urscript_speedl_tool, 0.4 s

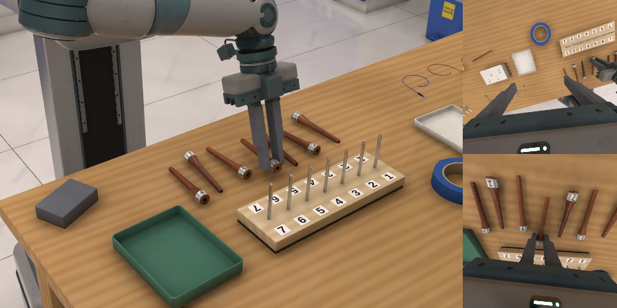R 86 668 971, 17 95 -27, 85 0 53, 19. L 376 383 1116, 0 100 0, -89 0 -46, 128. Camera 700, 1 56 83, 100 -2 0

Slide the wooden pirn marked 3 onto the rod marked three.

speedl(in_tool([-0.068, 0.025, -0.093, 0.33, 0.27, 1.23]), a=5) # right
rq_move(254) # right
speedl(in_tool([0.000, 0.000, 0.000, 0.00, 0.00, 0.00]), a=5) # left
rq_move(0) # left
